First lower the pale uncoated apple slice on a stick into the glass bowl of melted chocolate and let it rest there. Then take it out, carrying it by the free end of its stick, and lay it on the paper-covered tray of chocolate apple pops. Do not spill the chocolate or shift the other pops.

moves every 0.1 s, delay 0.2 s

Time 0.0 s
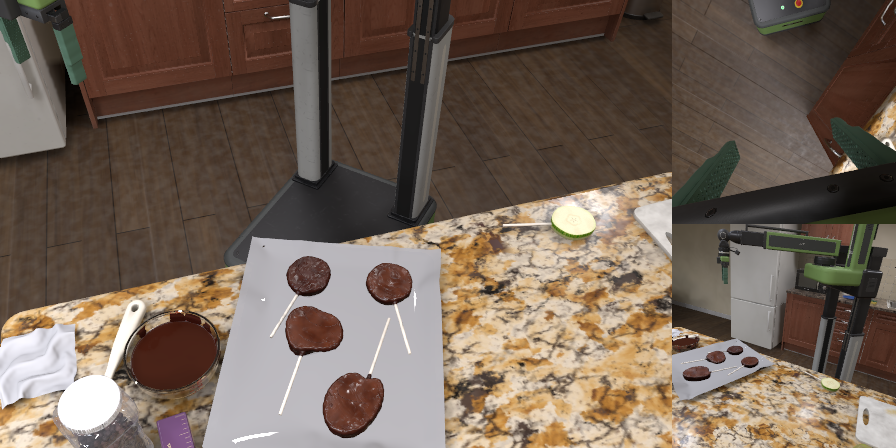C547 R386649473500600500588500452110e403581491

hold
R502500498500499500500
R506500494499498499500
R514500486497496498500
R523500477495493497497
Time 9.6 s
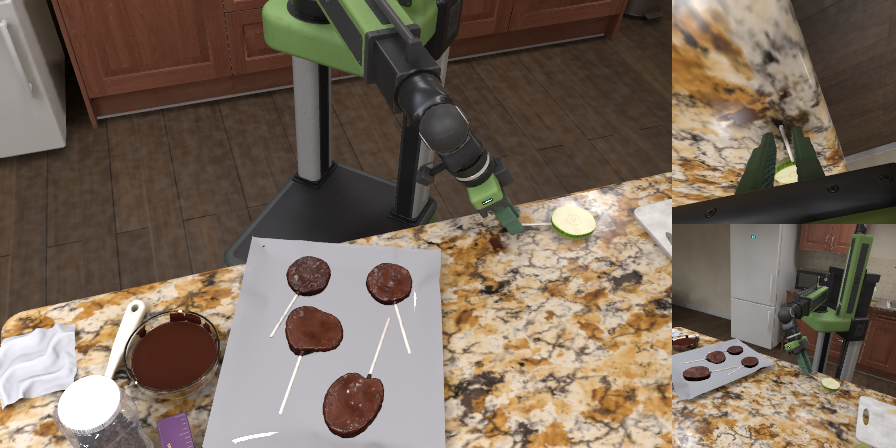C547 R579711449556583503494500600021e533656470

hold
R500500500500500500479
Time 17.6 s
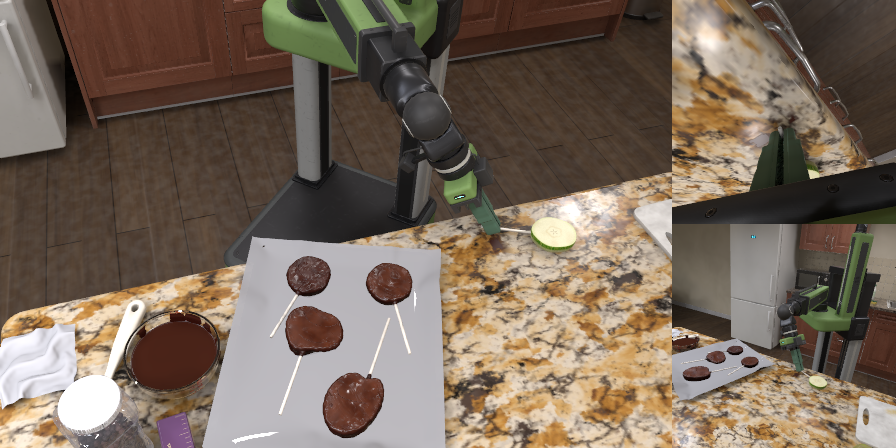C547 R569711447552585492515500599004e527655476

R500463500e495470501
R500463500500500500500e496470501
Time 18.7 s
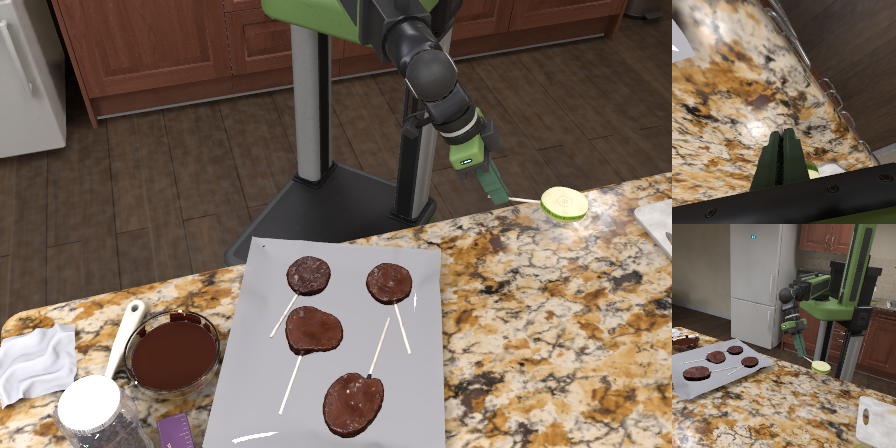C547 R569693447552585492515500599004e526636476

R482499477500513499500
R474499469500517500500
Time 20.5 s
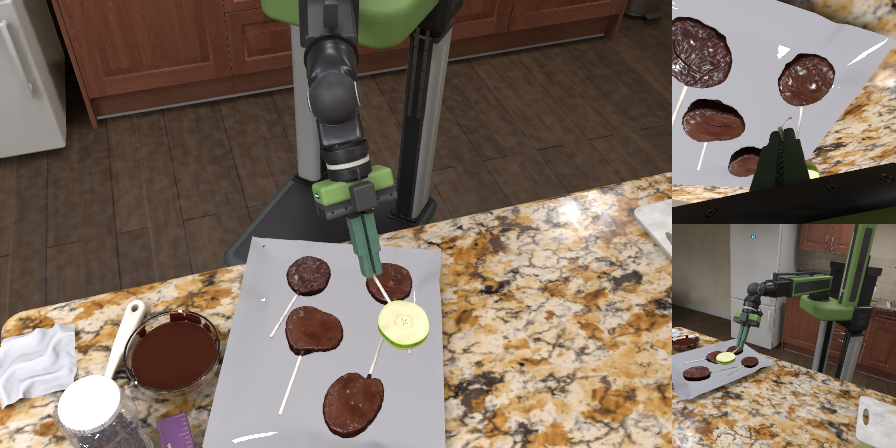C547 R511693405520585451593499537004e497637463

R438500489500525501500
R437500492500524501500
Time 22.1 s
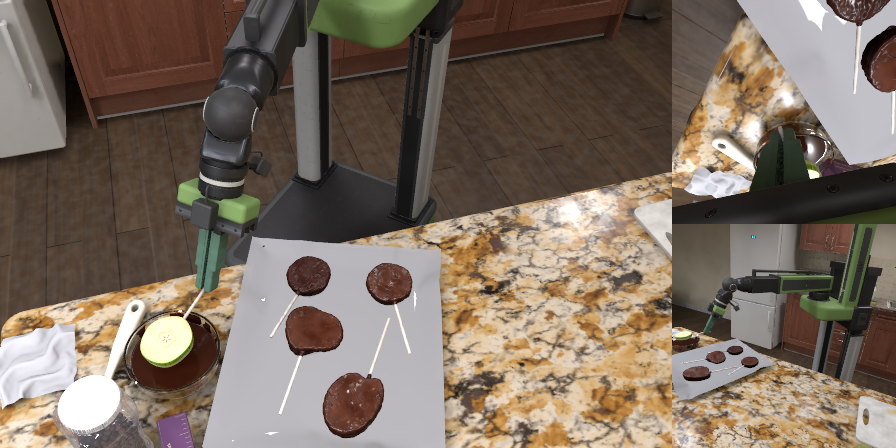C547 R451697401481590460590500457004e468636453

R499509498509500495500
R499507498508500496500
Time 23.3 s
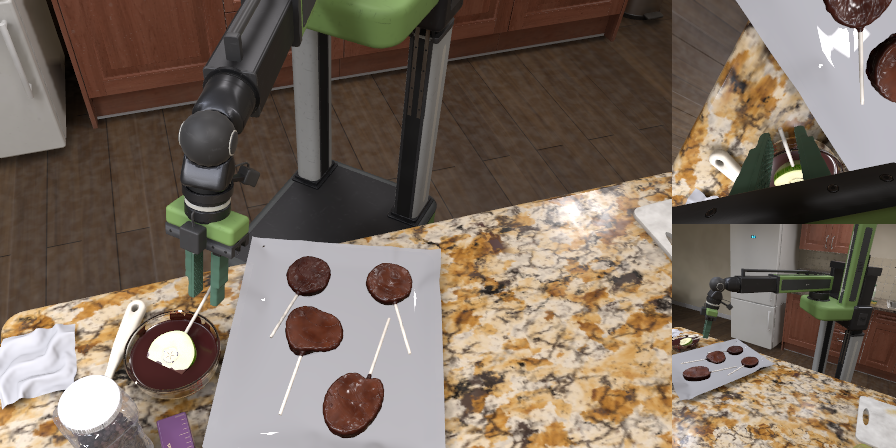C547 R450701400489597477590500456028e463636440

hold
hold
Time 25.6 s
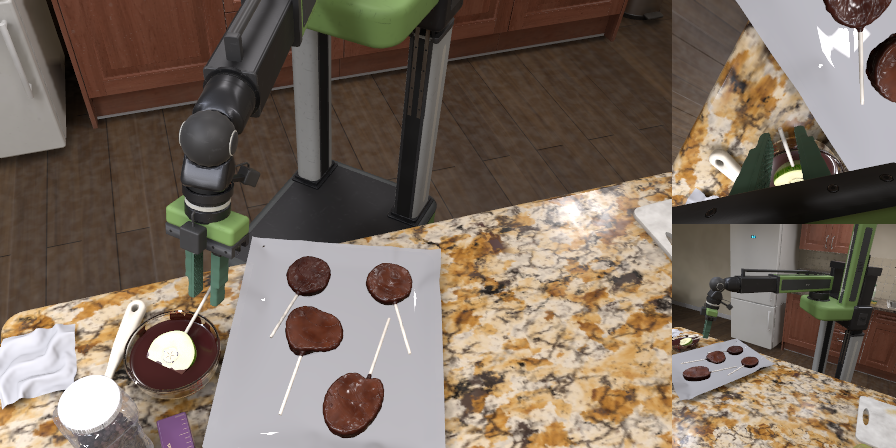C547 R450701400489597477590500456028e463636440

hold
hold
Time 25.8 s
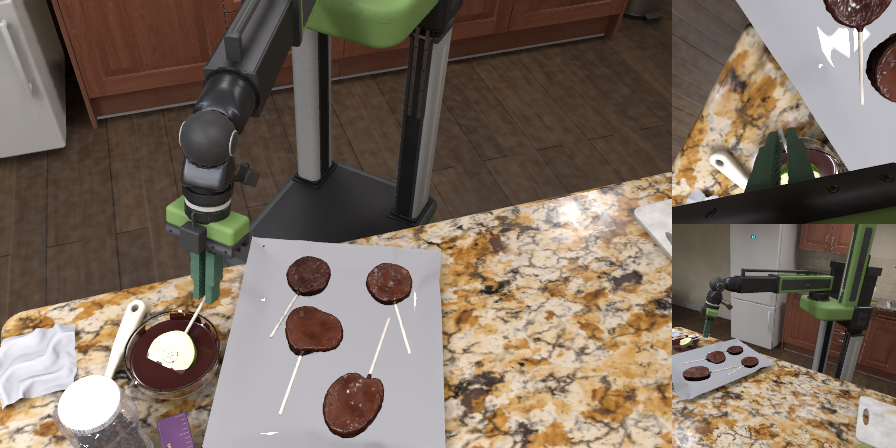C547 R450701400489597477590500456005e463636440

hold
R500500500499500500500
R500499500498500501500
R500498501497500502500
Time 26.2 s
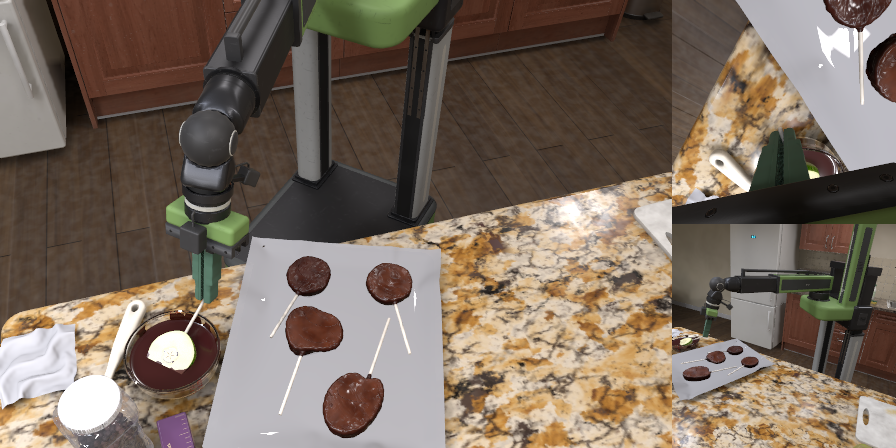C547 R450701400489597477590500456004e463636440

R501496501495500503500
R501494502493500503500
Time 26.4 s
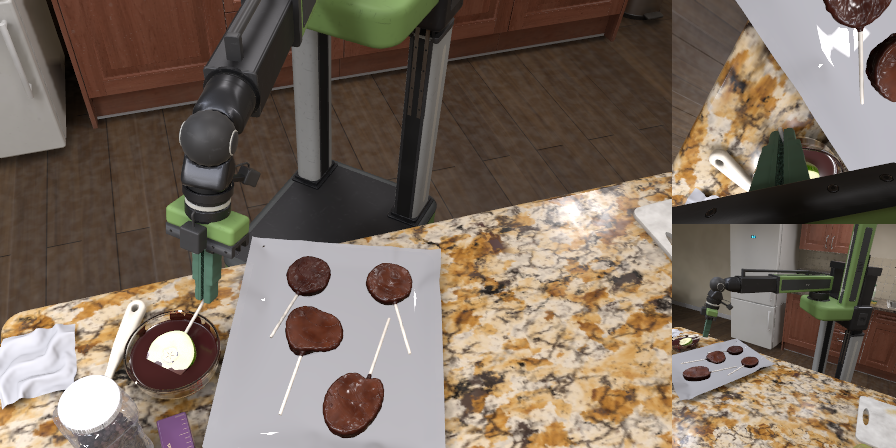C547 R450701400489596476590500456004e463636441

R501492502491500504500
R503491502490500504500
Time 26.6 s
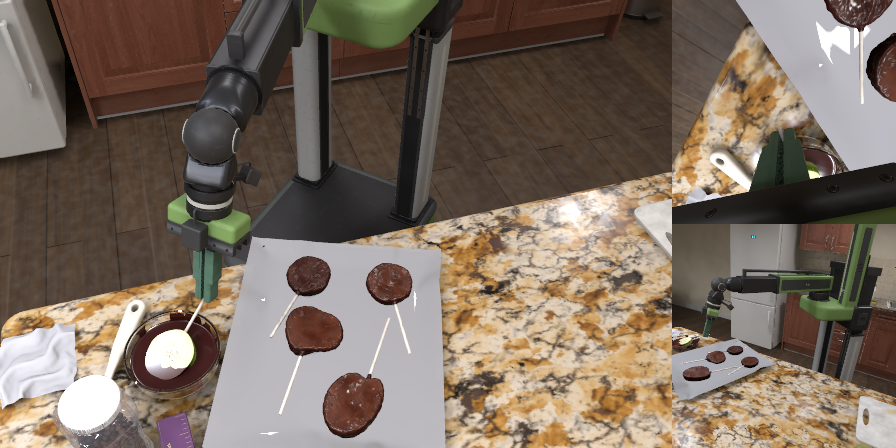C547 R450701401487596474590500456004e464636442

R508490503490500504500
R516491504492500504500
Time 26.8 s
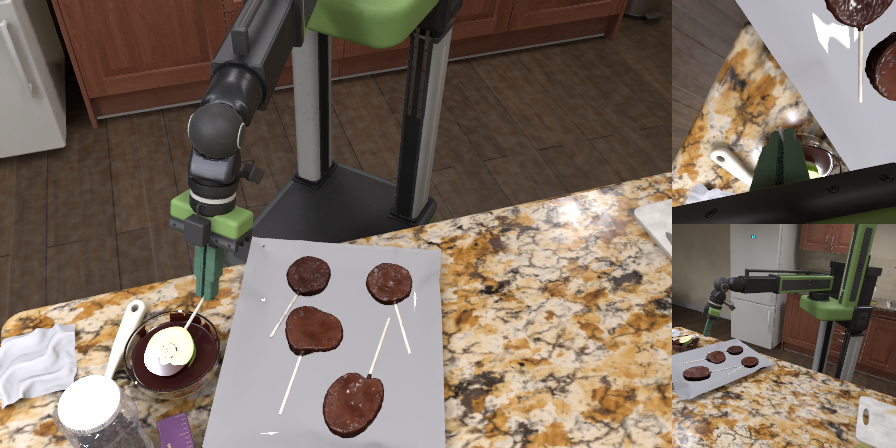C547 R451700401485594470590500456004e465636446

R527493506494500504500
R540495509496501502500
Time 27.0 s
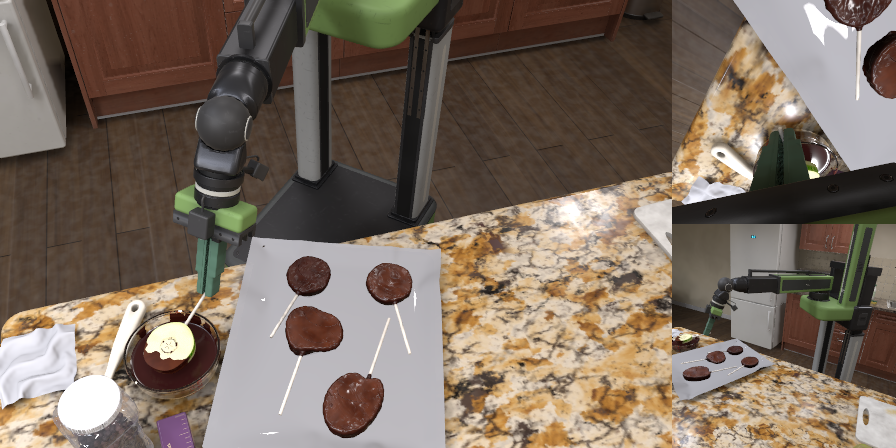C547 R452698401483592465590500456004e467636449

R552497513
R560498516499501500500
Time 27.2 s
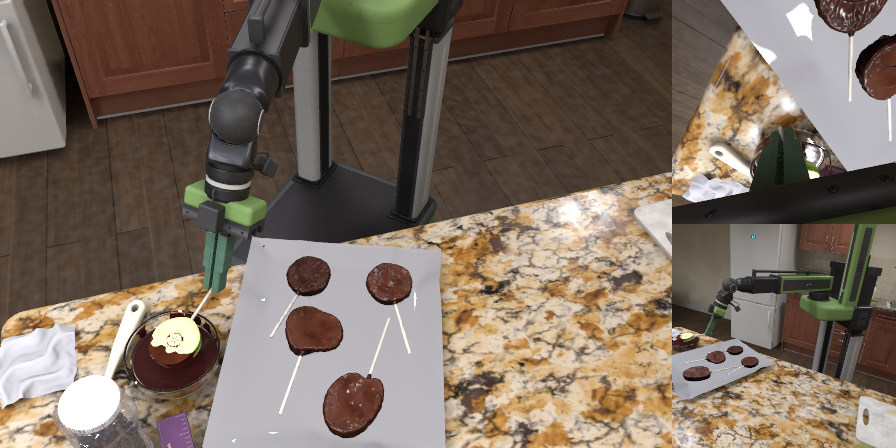C547 R455697402481590461590500456004e471636453

R563499520500501500500
R564500522500501500500
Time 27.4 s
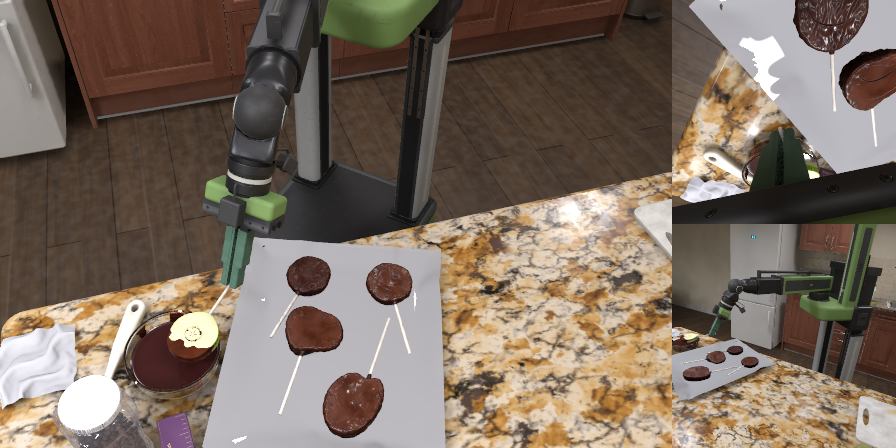C547 R462696404480589460590500456004e478636456

R563500525500501500500
R562500527500501500500
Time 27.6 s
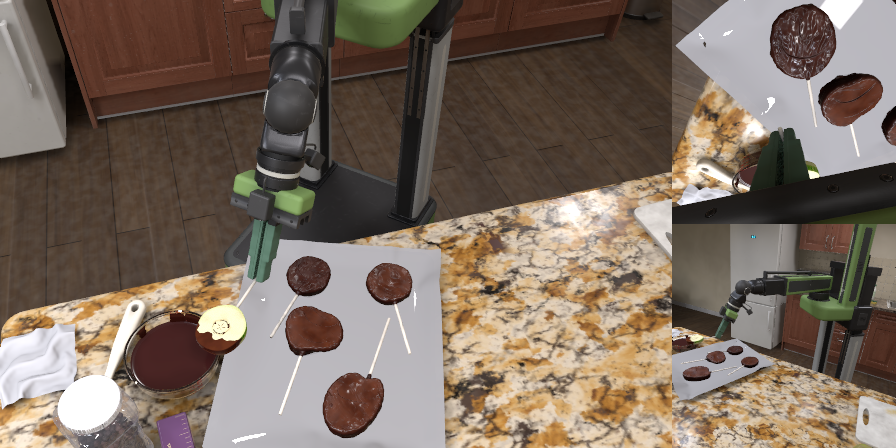C547 R473696407480589460589500455004e487636459

R560500530500501499500
R558500532500501499500
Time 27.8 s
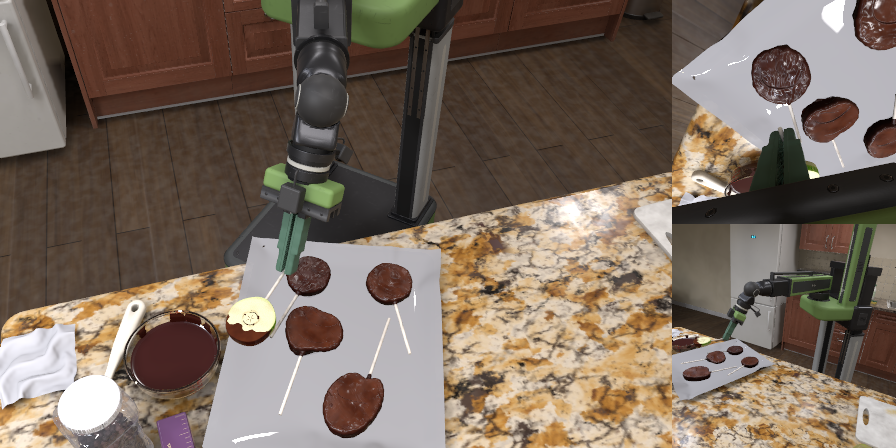C547 R483696411479589460589500455004e496636463

R555500533500501499500
R550500531
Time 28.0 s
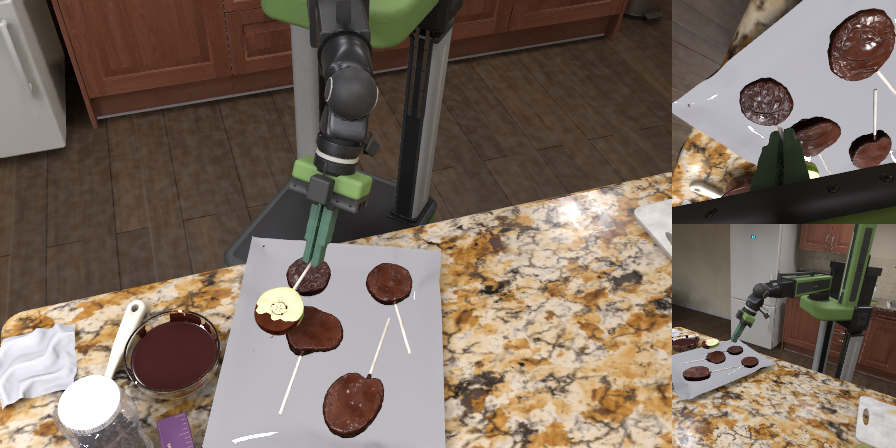C547 R493696415478589460589500454004e505636467

R542500528501501500500
R532500522
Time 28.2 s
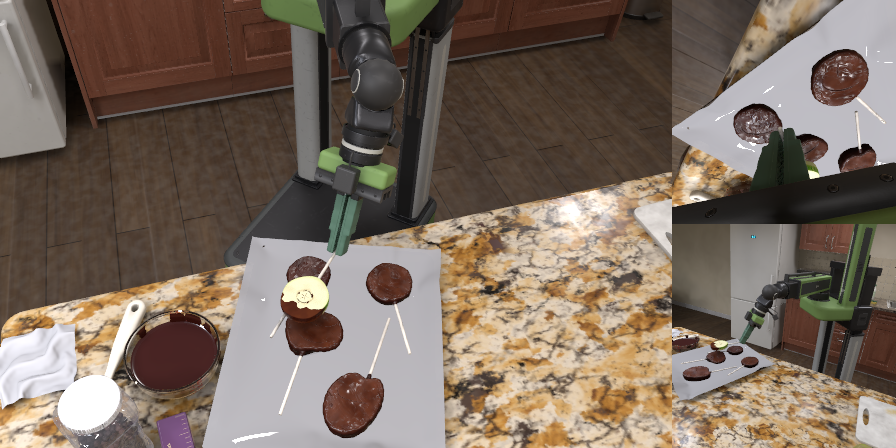C547 R502696421479589460588500453004e512636472

R521500516
R513500510500500499500
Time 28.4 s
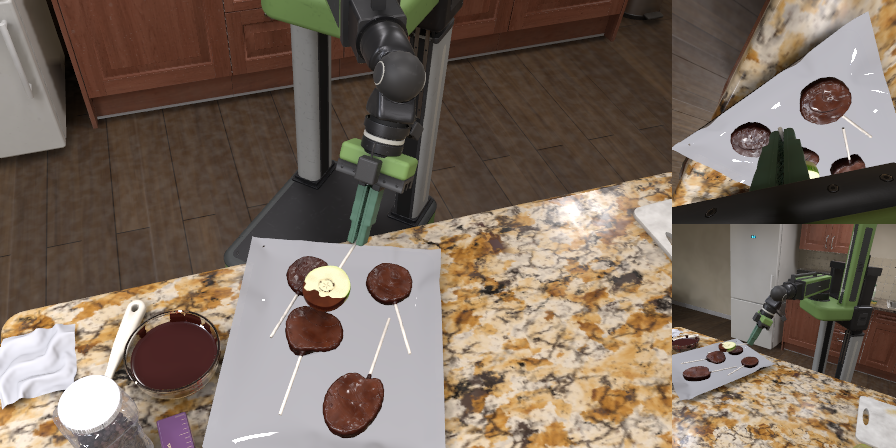C547 R509696425478589460588500453004e518636477

hold
hold
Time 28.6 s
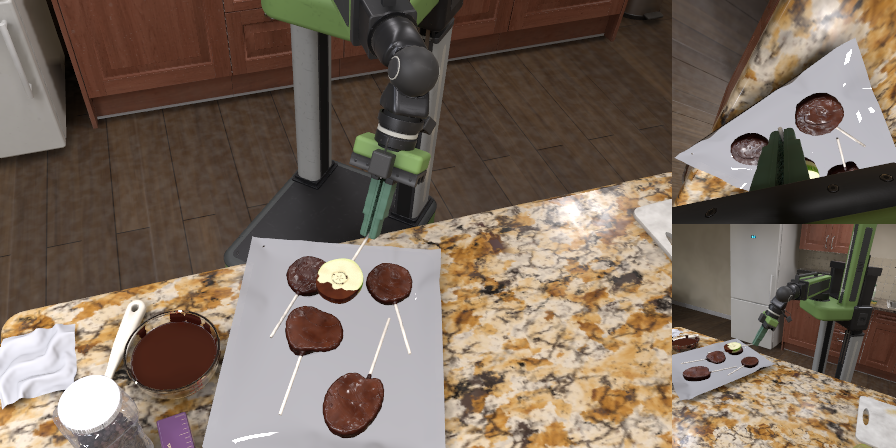C547 R514696429478589460588501452004e522636479

hold
hold
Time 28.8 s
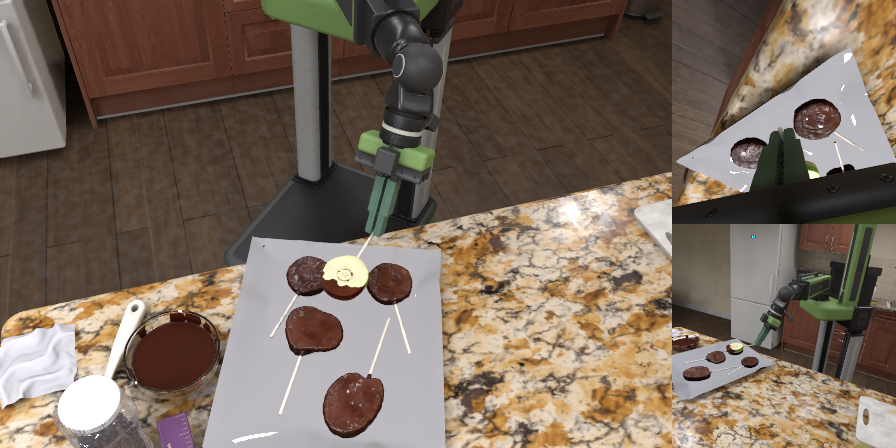C547 R515696430479589460588500452004e523636480

hold
hold
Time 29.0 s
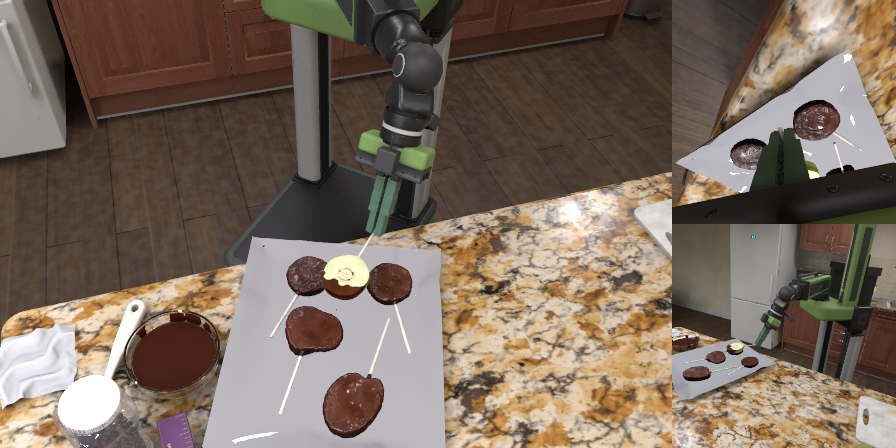C547 R515696430479589460588500452004e523636481

hold
R500502500
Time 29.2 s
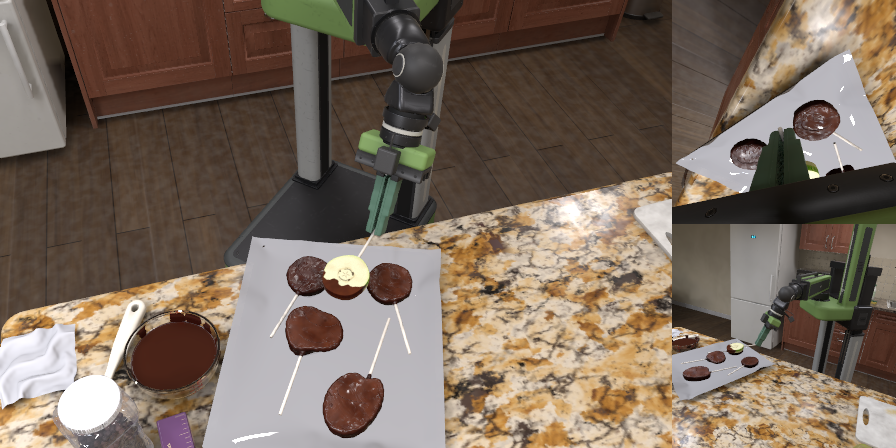C547 R515696430479589460588500452004e523636480

R500508500e501509500
R500517500e501517500
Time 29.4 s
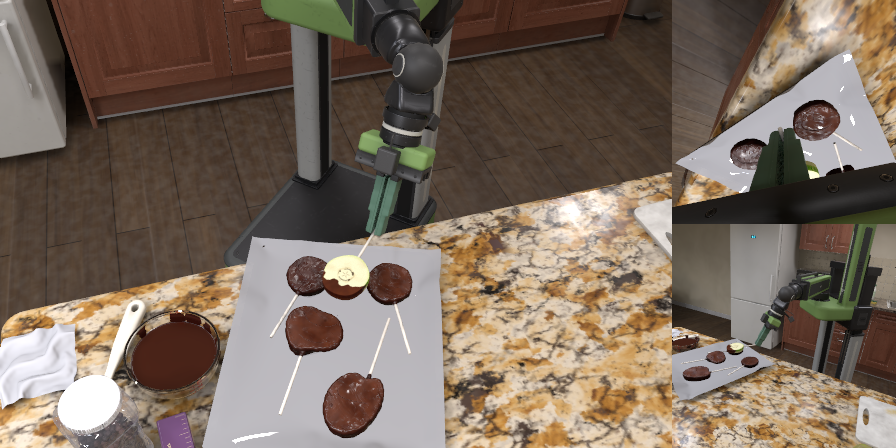C547 R515696430479589460588500452004e523636480

R500526500e500524498
R500531500e500529498
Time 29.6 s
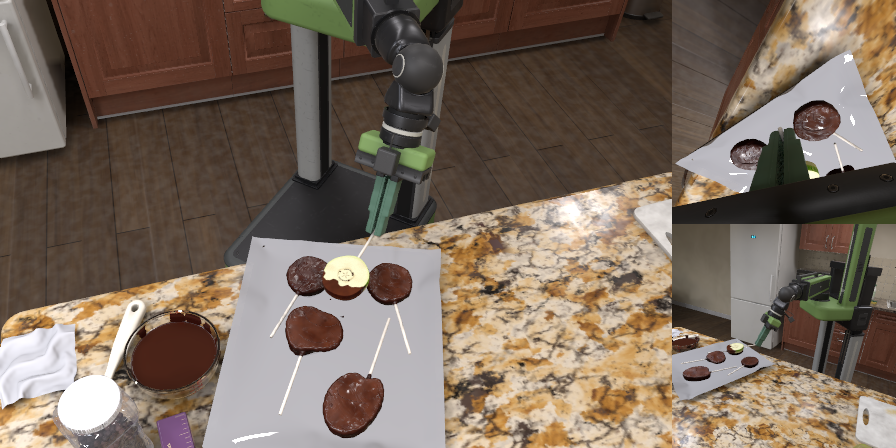C547 R515697430479589460588500452004e523637481

R500531500e501530499
R500525500e501526500
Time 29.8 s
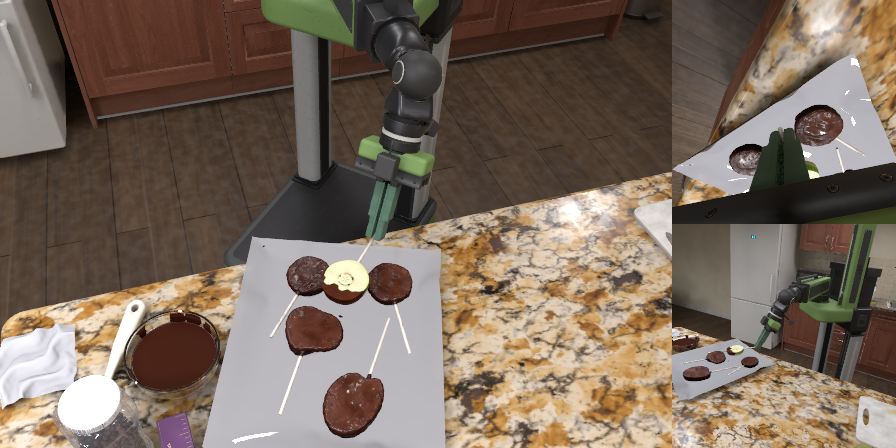C547 R515700430479589460588500452004e523640481

hold
hold
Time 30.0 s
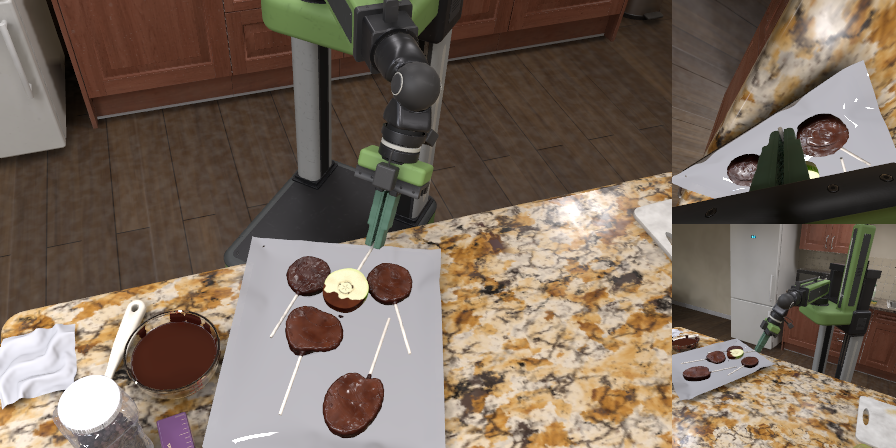C547 R515705430479589461588500452004e523645480

hold
hold
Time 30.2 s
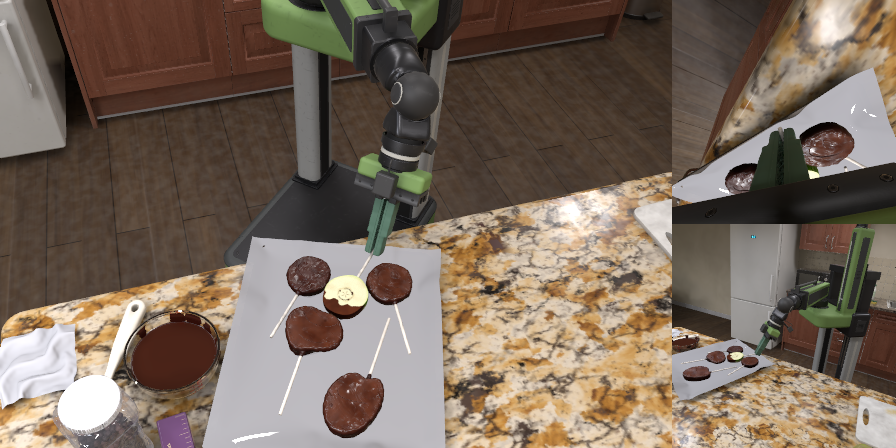C547 R515709430479589460588500452004e523649481

R500501499500501500511
hold
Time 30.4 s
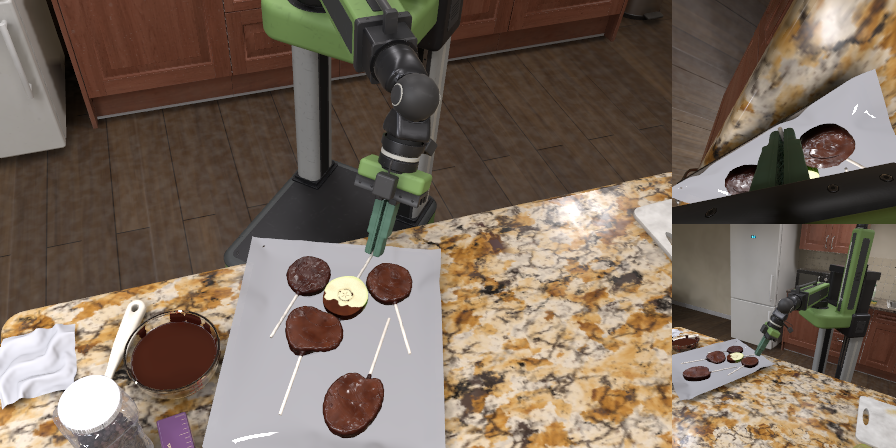C547 R515709430479589460588500453004e523649481

hold
R500500500
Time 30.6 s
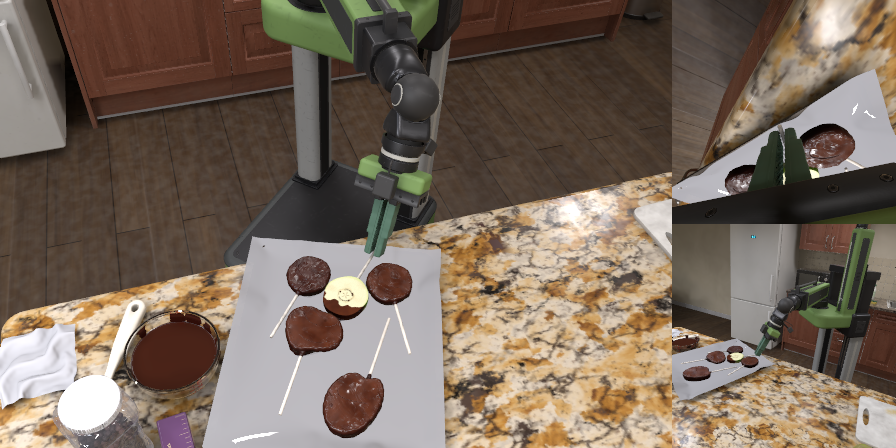C547 R515709430479589460588500452013e523649481

hold
hold
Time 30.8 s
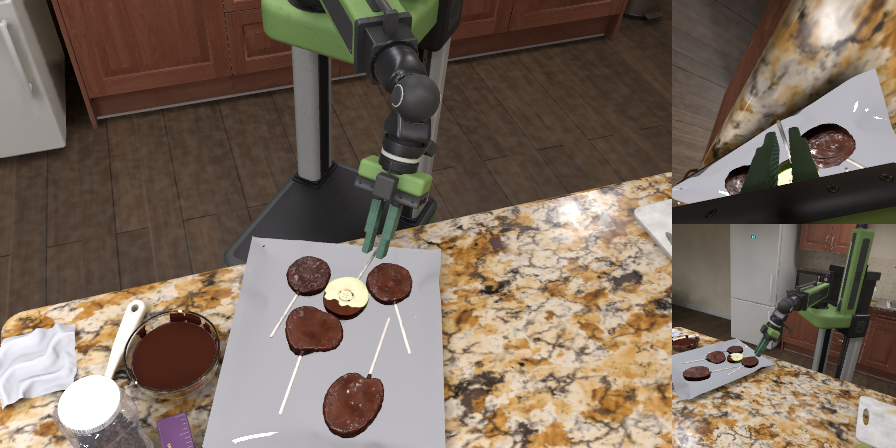C547 R515709430478589460588500452015e523650480

R500498500
R500494500e500493499
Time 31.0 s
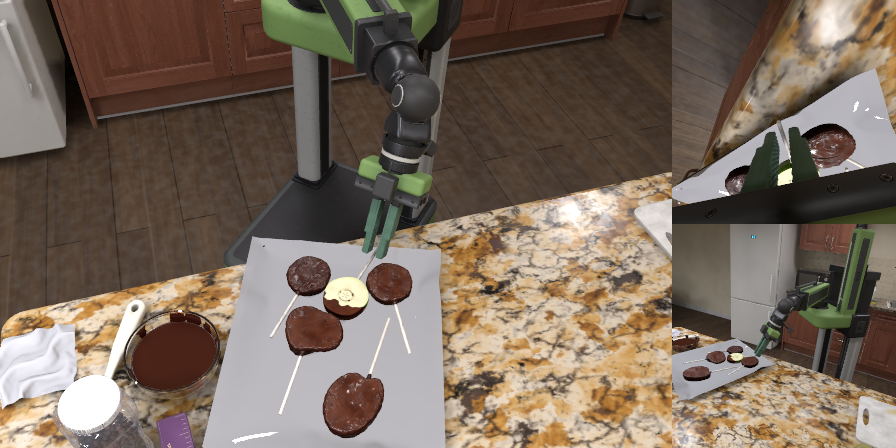C547 R515709430478589460588500452015e523650481

R500486500e500486499
R500478500e500479500
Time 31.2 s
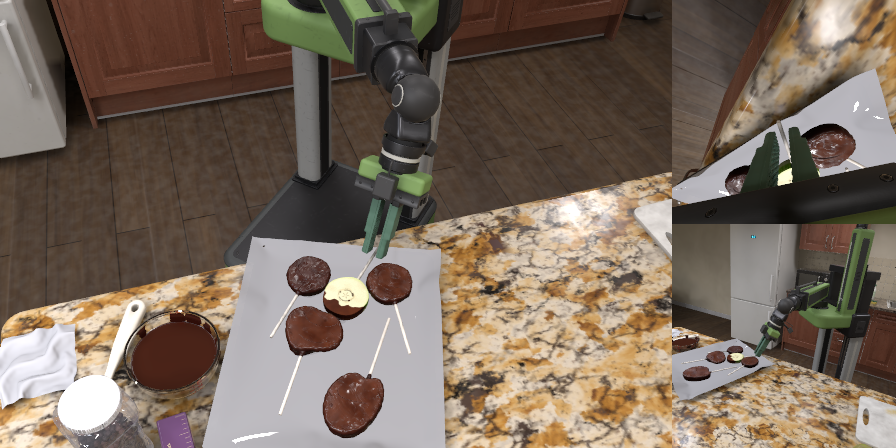C547 R515709430478589460588500452015e523650481

R500469500e501473502
R500464500e501471504
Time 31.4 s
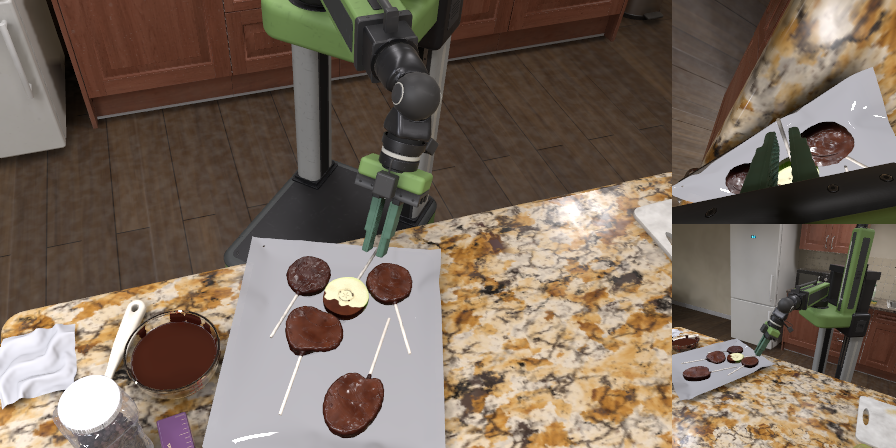C547 R515708430478589460588500452015e523648481

R500464500e501470504
R500464500e501470502
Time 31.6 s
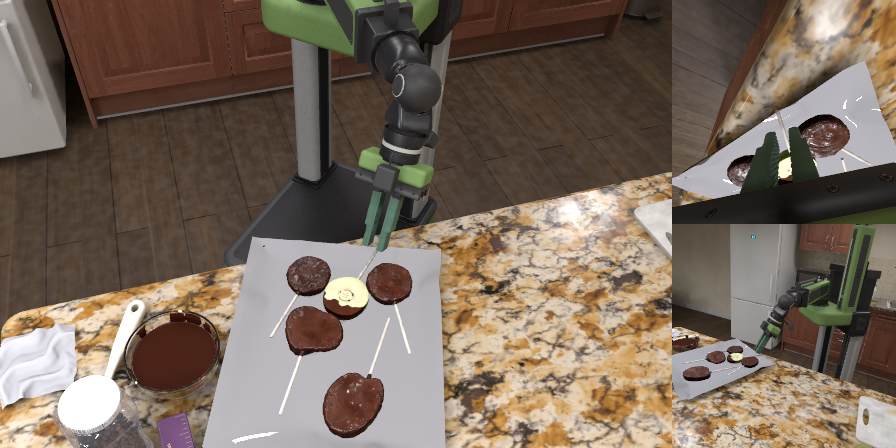C547 R515704430478589460588500452015e523644481

R499466500e500470500
R499465500e500470501
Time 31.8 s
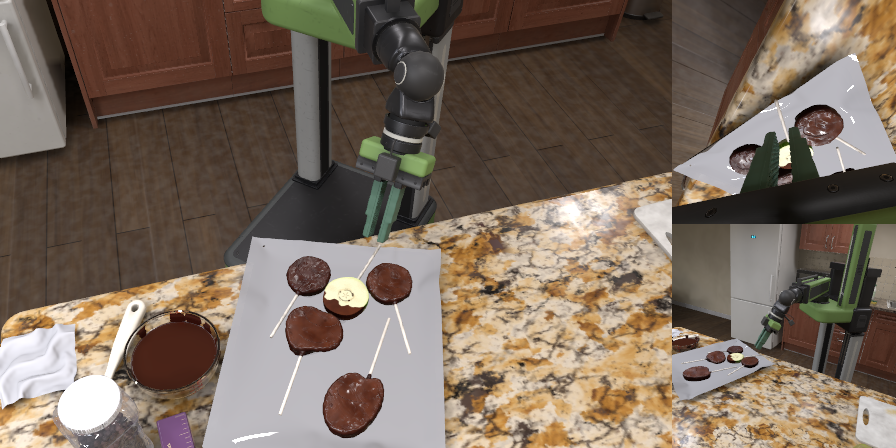C547 R515698430478588459588500452015e523639481

R500466500e500470500
R500466500e500470500
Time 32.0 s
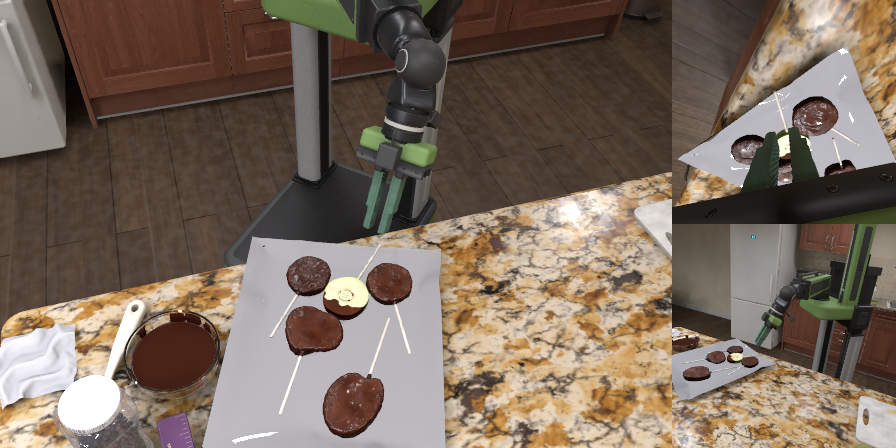C547 R515693430478588459588500452015e523634481

R500467499e500470499
R500469499e499470498
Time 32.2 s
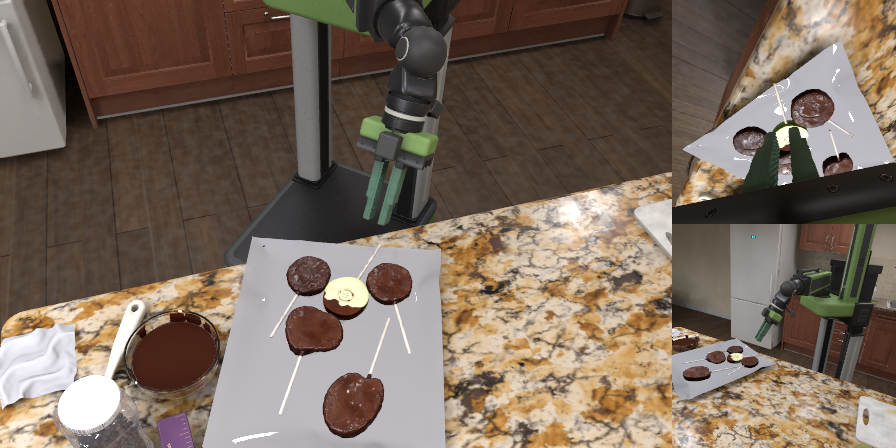C547 R515688430477588459588500452015e523629482

R500475500e498473496
R500484500e499482497
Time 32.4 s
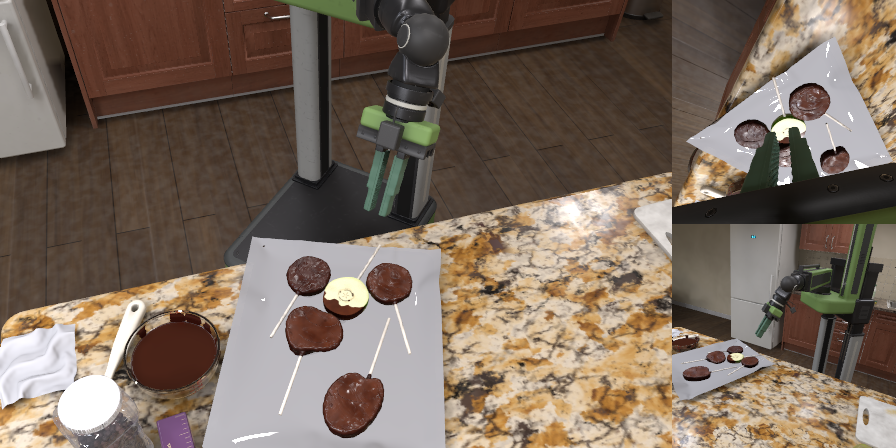C547 R515683430478588459588500452015e523624481

hold
hold
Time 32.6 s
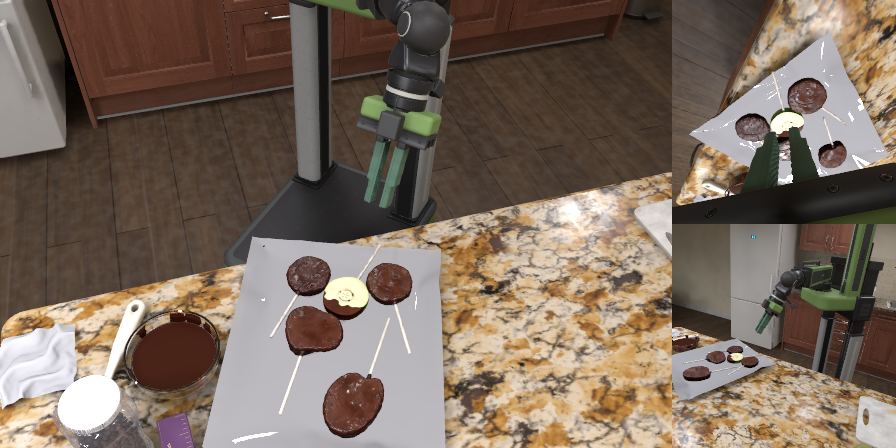C547 R515679430478589460588500452015e523619481

hold
hold
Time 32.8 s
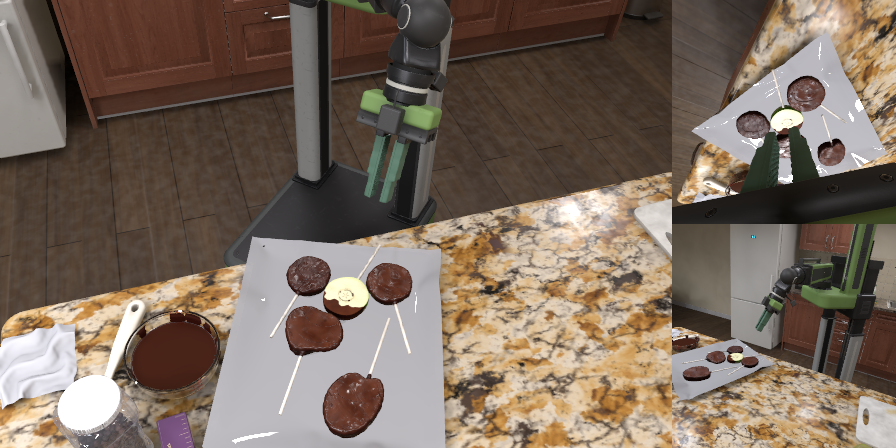C547 R515677430478589460588500452015e523617481

hold
hold
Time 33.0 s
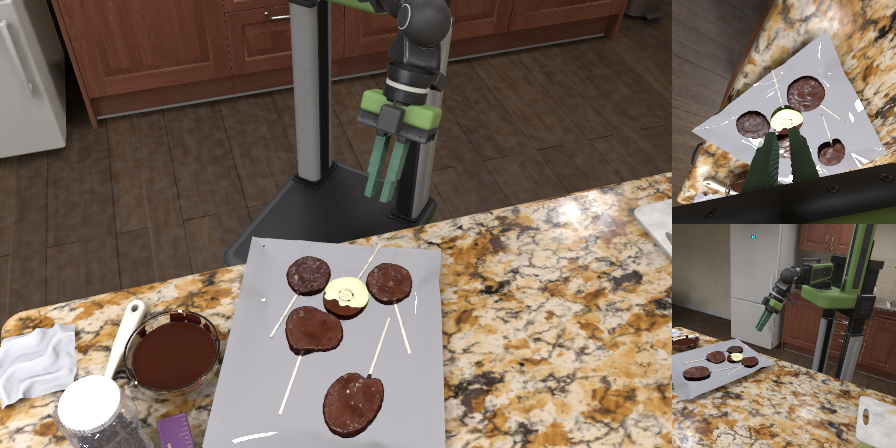C547 R515677430478589460588500452015e523617481

hold
hold
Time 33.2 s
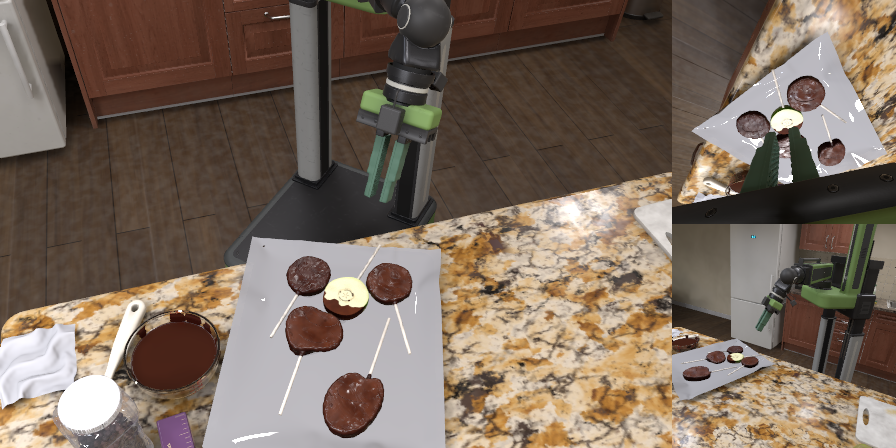C547 R515677430478589460588500452015e523617481

hold
hold
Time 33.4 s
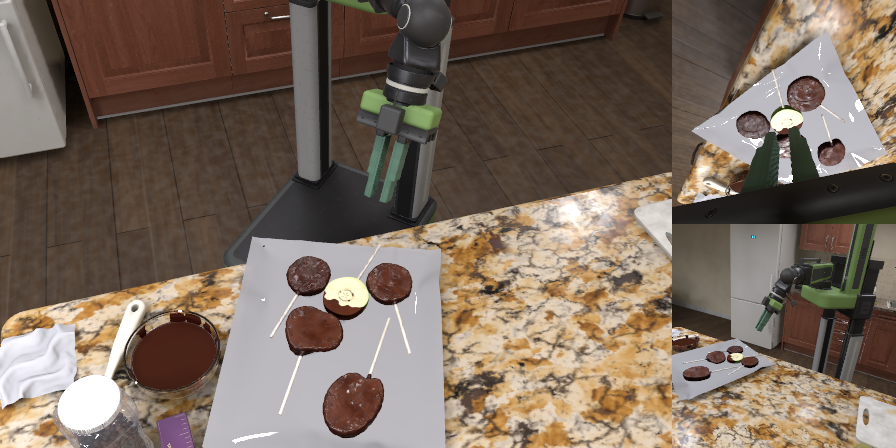C547 R515677430478589460588500452015e523617481

hold
hold
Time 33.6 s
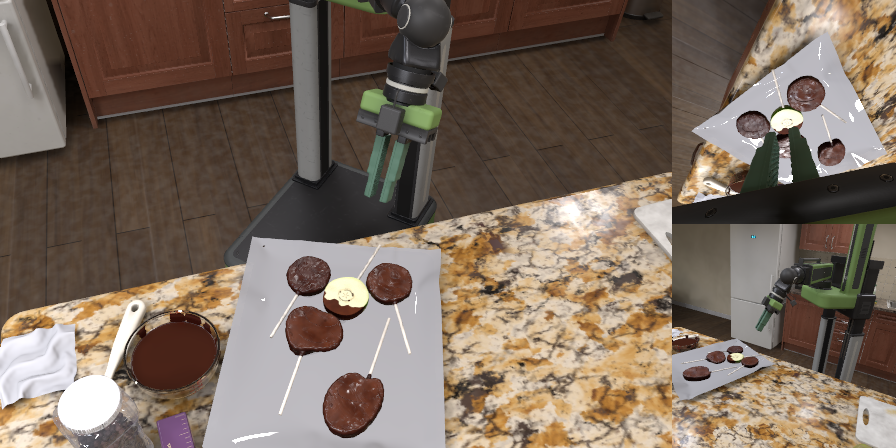C547 R515677430478589460588500452015e523617481

hold
hold
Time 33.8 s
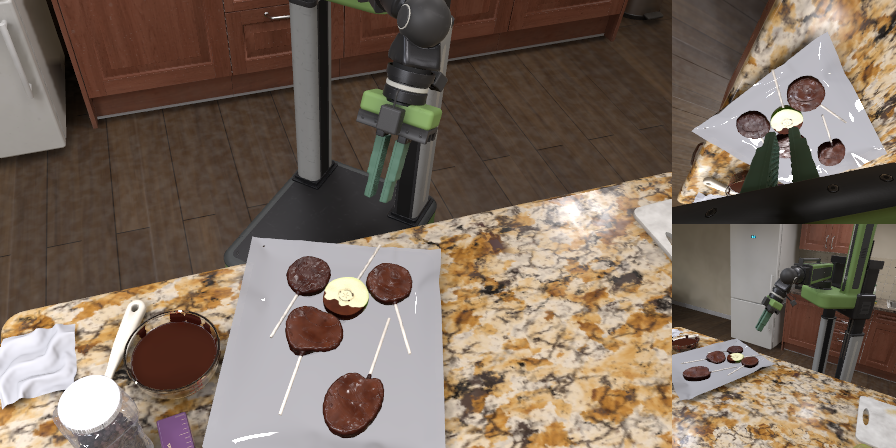C547 R515677430478589460588500452015e523617481

hold
hold
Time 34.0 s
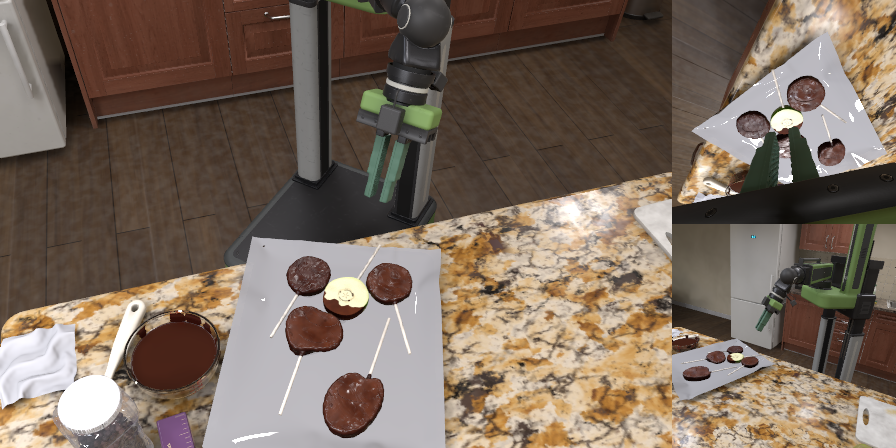C547 R515677430478589460588500452015e523617481

hold
hold
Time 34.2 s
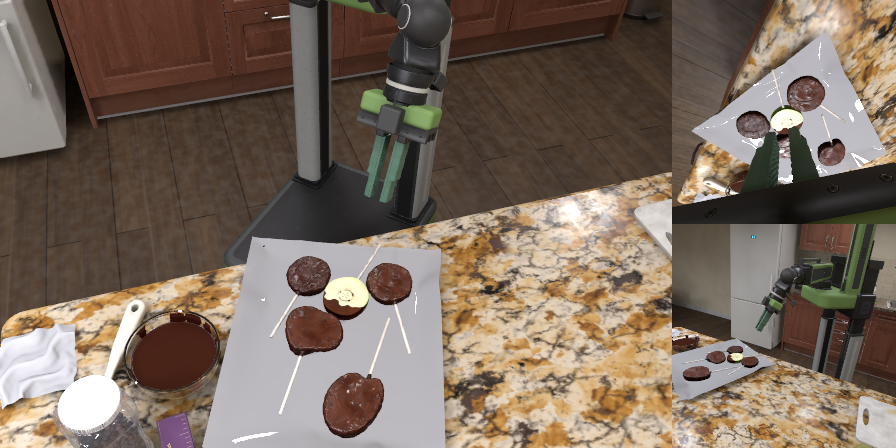C547 R515677430478589460588500452015e523617481

done
